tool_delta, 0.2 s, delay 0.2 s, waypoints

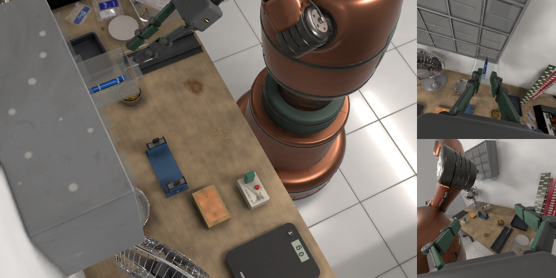R 58 1033 1200, -34 23 -91, -94 -3 34, 138. L -92 959 639, -74 57 -36, -44 0 90, 24. Camera 1514, 5 91 42, 100 -5 0

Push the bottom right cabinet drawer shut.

R500500501500500500500 L451500504500501500500
